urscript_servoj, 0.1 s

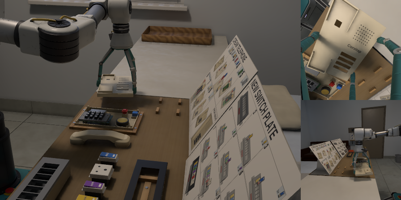R joints 90 9 -83 103 83 -97 82, 529 127 841, 2 1 -100, 98 19 2, 153, tips 0 -94 199, 64 44 203, -64 44 203. Torso joints 248. Camera 809 -1050 1295, -13 91 -40, 99 15 2
servoj([1.5714, 0.1619, -1.4442, 1.8026, 1.4479, -1.6969, 1.4274])
rq_move(32)
set_thumb([0.000, -0.094, 0.199])
set_index([0.064, 0.044, 0.203])
set_middle([-0.064, 0.044, 0.203])
set_torso([0.248])

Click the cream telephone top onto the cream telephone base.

servoj([1.5437, 0.3169, -1.4021, 1.9276, 1.4583, -1.7384, 1.9070])
rq_move(54)
set_thumb([0.000, -0.069, 0.204])
set_index([0.049, 0.028, 0.206])
set_middle([-0.049, 0.028, 0.206])
